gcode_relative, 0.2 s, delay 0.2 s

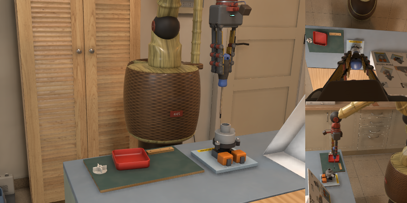R 634 -38 294, 0 1 -100, -18 98 1, 30. Base. Camera 1520 -568 445, -91 32 -26, 32 95 2

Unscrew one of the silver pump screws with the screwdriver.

G91 G1 X-1.0 Y-1.8 Z-7.7 A0.0 B0.1 C-0.5 S21.0
